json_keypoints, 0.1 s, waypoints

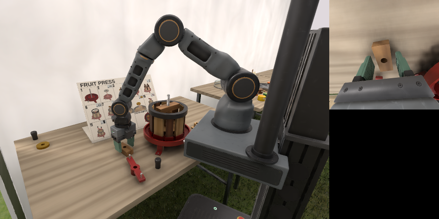R 461 190 33, 0 0 -100, -25 -97 0, 54. Base. Camera -19 717 500, 44 -81 -38, -87 -49 3
{"arm": {"points": [461.6, 190.1, 152.7, 470.5, 225.9, 32.6, 452.0, 153.9, 32.8]}, "base": [0.0, 0.0, 0.000]}

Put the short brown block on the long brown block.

{"arm": {"points": [461.4, 190.4, 144.2, 466.8, 213.1, 24.2, 455.7, 168.1, 24.1]}, "base": [0.3, 0.0, 0.000]}
